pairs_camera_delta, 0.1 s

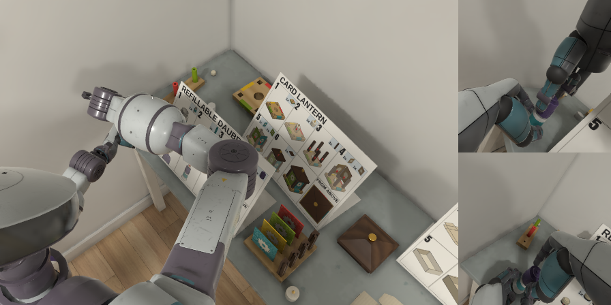R -289 -107 1351, 1 53 85, 64 -66 40, 27, tips 20 24 153, 22 89 155, 9 55 81. L -296 -63 1407, 80 -1 60, 37 79 -49, 15, tips 22 -34 153, 23 -83 154, 9 -56 79. Base. Camera 1191, 0 -53 -85

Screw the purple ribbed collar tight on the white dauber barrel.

R: position x=+0 y=+0 z=+0 rotation rx=+0.0 ry=-13.5 rz=-20.5 grip=+1 thumb thumb_x=+1 thumb_y=+0 thumb_z=+0 index index_x=+0 index_y=+1 index_z=+0 middle middle_x=+0 middle_y=-1 middle_z=+9 | L: position x=+1 y=+0 z=+1 rotation rx=+0.0 ry=-0.1 rz=+0.0 grip=-15 thumb thumb_x=+1 thumb_y=-23 thumb_z=-7 index index_x=+4 index_y=+25 index_z=-8 middle middle_x=+0 middle_y=+1 middle_z=+1 | base forward=+0 left=+0 turn_left=+0.0
